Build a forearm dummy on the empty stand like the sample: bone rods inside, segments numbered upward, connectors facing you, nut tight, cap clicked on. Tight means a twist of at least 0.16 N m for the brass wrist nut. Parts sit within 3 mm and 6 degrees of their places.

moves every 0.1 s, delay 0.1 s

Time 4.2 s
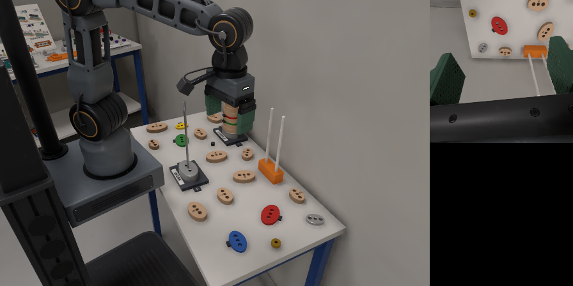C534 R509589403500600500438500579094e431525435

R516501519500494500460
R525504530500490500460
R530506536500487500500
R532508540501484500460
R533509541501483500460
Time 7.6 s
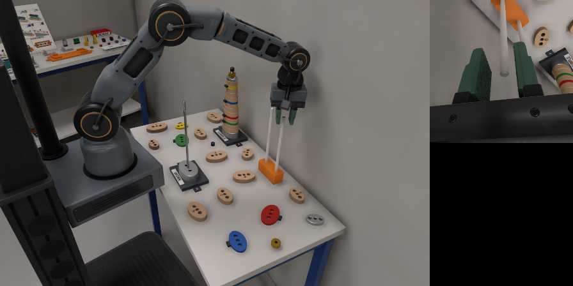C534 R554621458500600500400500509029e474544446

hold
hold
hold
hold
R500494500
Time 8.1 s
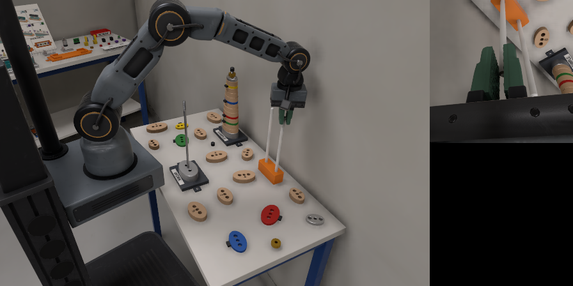C534 R554621458500600500400500509009e474544446

R500485500
R499477500
R499475500
R492474500
R481472500
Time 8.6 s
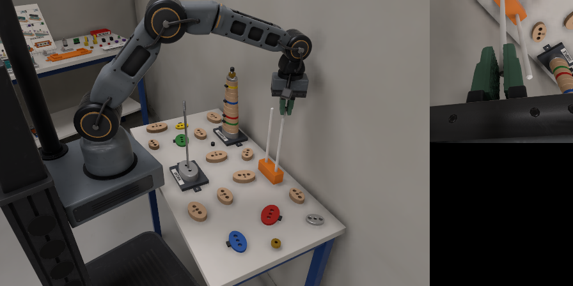C534 R554612458500600500400500509009e472542446

R468472501500498500500
R458477501500495500500
R452483500500491500500
R449488499500488500500
R447493498500486501500
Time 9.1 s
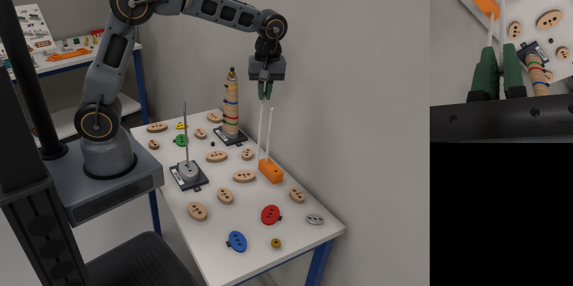C534 R535600459501600500400501500009e455532444

R446498497500484501500
R447502497500484501500
R447504497500484500500
R447506497500484500500
R447508496500484501500
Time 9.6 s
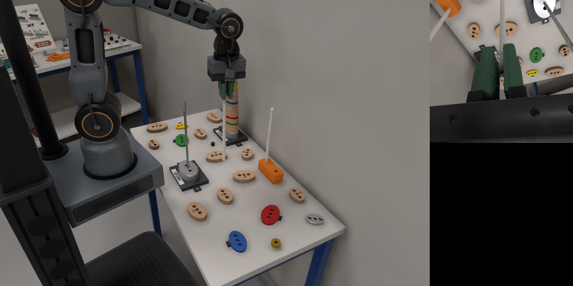C534 R507599457501600500404501473009e429525440

R451511497500487501500
R457516497500491501500
R469518498500495501500
R483518499
R494514500
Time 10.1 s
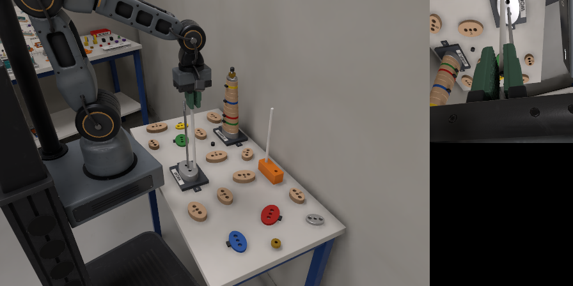C534 R485607456500600500410500457009e409526435

R498507500
hold
hold
R497500504
R494501508
R493502509
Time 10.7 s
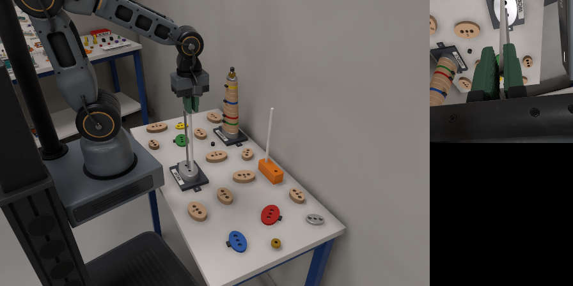C534 R484609456500600500410500457009e409526435

R495503508
R497505504
R499506502
R500506500
R500506500
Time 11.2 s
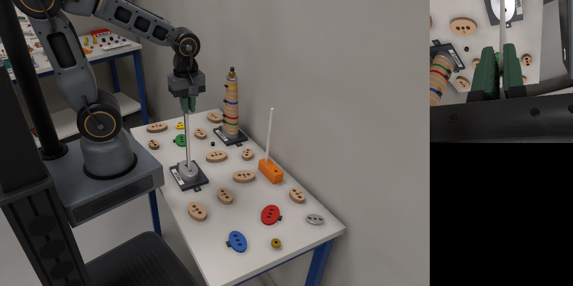C534 R482611459500600500410500457009e409526434

R500508500
R500510500
R500512500
R500511500
R500507500
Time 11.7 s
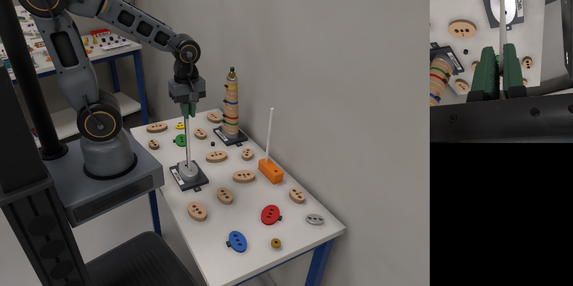C534 R482616459500600500410500457009e411526435

hold
hold
R500500500500500500505
hold
hold
hold
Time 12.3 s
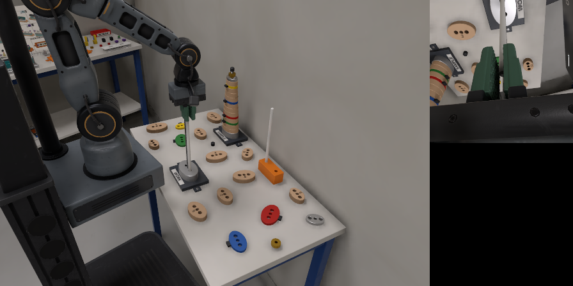C534 R482618459500600500410500457012e412526435

hold
R500498500
R500495500
R500492500
R500491500
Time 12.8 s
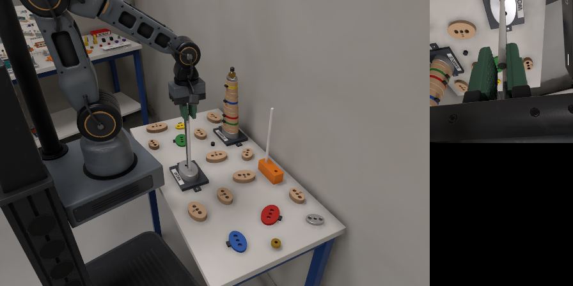C534 R482617459500600500410500457014e411526435

R500492500
R500493500
R500496500
hold
hold
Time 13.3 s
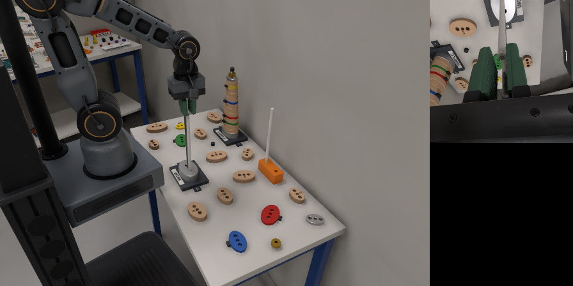C534 R482613459500600500410500457014e409526434

R500500500500500500526
hold
hold
hold
hold
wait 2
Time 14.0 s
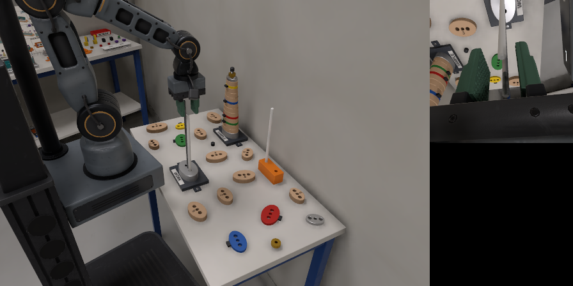C534 R482613459500600500410500457036e409526434

hold
hold
R502504498
R503508496
R502510497
R501509499
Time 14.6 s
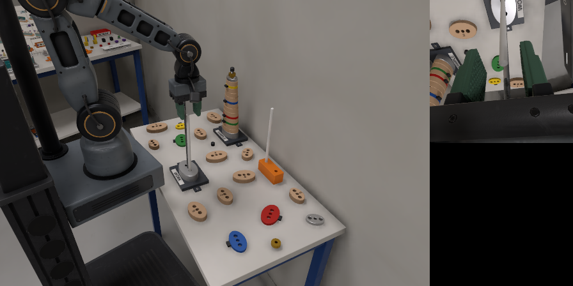C534 R482615458500600500410500457040e411526435

R500506500
hold
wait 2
R500500500500500500468
hold
hold
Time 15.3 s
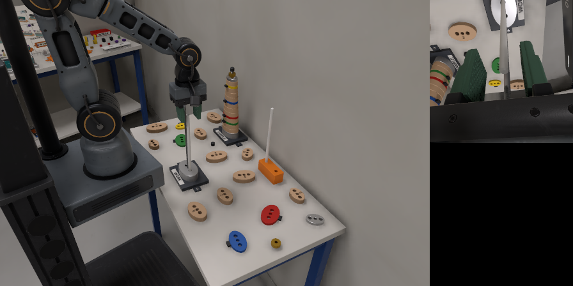C534 R482618458500600500410500457040e412526435

hold
hold
hold
hold
hold
